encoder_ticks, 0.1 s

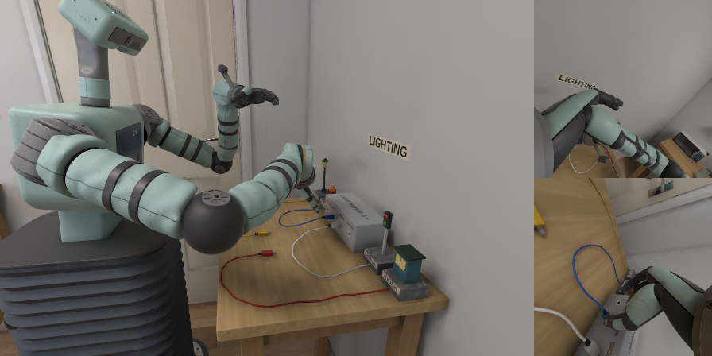R joints 69 44 -54 92 89 -58 -27, 588 -50 933, 49 1 -87, 0 100 1, 31, tips 13 9 104, 12 70 105, 6 37 62. L joints 59 20 -11 126 -148 84 -109, 431 -39 1225, -19 -97 -14, -98 19 0, 81, tips 13 10 103, 18 -89 104, 3 -89 105. Torso joints 229. Base. Camera 365 -728 1248, 13 94 -31, 99 -14 -2
2837,2553,1429,3098,3063,1383,1736,31,13,9,104,12,70,105,6,37,62,2716,2275,1928,3479,365,2999,805,81,13,10,103,18,-89,104,3,-89,105,229,0,0,2048

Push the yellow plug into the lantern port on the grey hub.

2824,2606,1426,3235,3025,1364,1863,31,12,9,104,12,69,105,6,37,62,2716,2275,1928,3478,365,2999,805,81,13,10,103,18,-89,104,3,-89,105,229,0,0,2048
